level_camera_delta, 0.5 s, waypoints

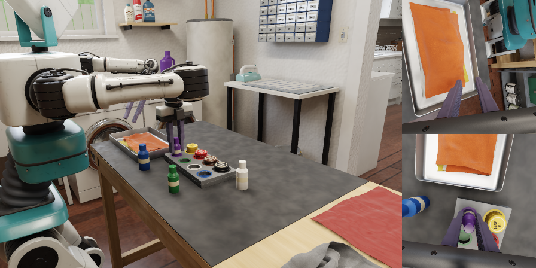R -102 397 1035, 0 100 1, 83 0 56, 28. L -325 340 1277, -37 83 -42, -69 -55 -48, 32. Base. Camera 448, -1 31 95, 100 3 0

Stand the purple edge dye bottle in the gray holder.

R500500500500500500512 L500500500500500500500 B500500500
